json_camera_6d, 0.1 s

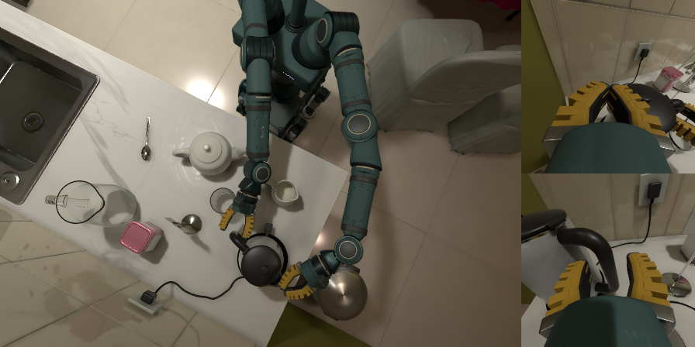R -80 176 955, -35 93 6, -93 -36 6, 50. L 70 310 830, -82 55 13, -53 -83 16, 0. Camera 1124, 0 -16 -99
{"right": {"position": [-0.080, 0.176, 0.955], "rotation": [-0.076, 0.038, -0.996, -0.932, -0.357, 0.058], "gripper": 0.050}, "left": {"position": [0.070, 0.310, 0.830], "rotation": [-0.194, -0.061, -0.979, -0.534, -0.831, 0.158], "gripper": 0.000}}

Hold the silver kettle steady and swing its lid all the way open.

{"right": {"position": [-0.084, 0.187, 0.957], "rotation": [-0.075, 0.037, -0.996, -0.933, -0.356, 0.057], "gripper": 0.048}, "left": {"position": [0.065, 0.314, 0.845], "rotation": [-0.120, -0.123, -0.985, -0.536, -0.827, 0.168], "gripper": 0.000}}
